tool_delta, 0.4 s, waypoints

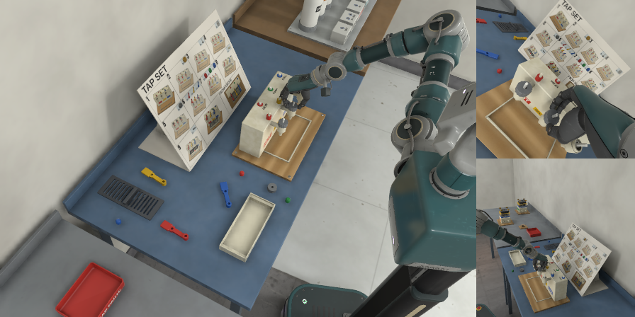R 269 1062 1035, -1 100 0, -97 -1 24, 26, tips 15 25 124, 24 67 125, 6 66 125, -10 43 56, -22 42 51. Base. Camera 2042, 5 80 59, 100 -7 0

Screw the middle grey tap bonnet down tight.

R500499502501500484507t500496500i499505500m500505500r500500500l501500500 B500500500
